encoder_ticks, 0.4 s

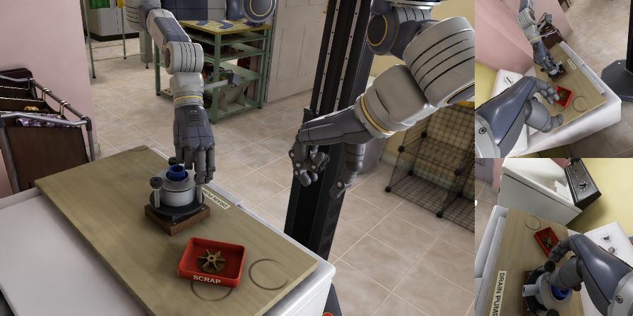R joints 23 84 -100 91 78 -44 9, 477 45 148, 0 -1 -100, 46 89 -1, 28, tips 15 25 125, 23 68 125, 6 69 125, -10 41 61, -22 39 55. L joints 62 86 -74 68 118 -97 -78, 483 326 272, 0 0 -100, 0 100 0, 29, tips 15 -24 124, 24 -69 125, 6 -69 125, -10 -40 66, -21 -40 59. Torso joints 729. Base. Camera 913 550 567, -64 -59 -49, -71 70 7
2313,3000,913,3082,2935,1548,2147,28,15,25,125,23,68,125,6,69,125,-10,41,61,-22,39,55,2751,3030,1202,2826,3389,943,1156,29,15,-24,124,24,-69,125,6,-69,125,-10,-40,66,-21,-40,59,729,0,0,2048

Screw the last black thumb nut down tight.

2264,2942,1010,2895,3260,1373,1485,28,15,26,125,24,67,125,6,68,125,-10,40,66,-21,39,59,2751,3030,1202,2825,3390,943,1156,29,15,-24,124,25,-70,125,6,-69,125,-10,-40,66,-21,-40,60,729,0,0,2048
